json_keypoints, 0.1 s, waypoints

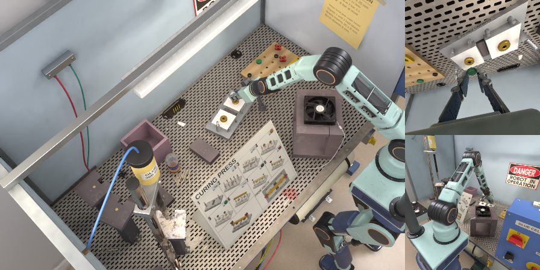R 716 91 107, 62 1 -79, -1 100 0, 24. Base. Camera -115 907 1746, 42 -30 -86, -70 -71 -9
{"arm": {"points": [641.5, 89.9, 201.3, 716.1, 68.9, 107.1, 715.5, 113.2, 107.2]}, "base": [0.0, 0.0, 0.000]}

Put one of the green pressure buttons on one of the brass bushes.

{"arm": {"points": [641.3, 88.1, 201.8, 715.6, 79.1, 107.5, 715.4, 99.1, 107.5]}, "base": [0.3, -0.1, 0.000]}
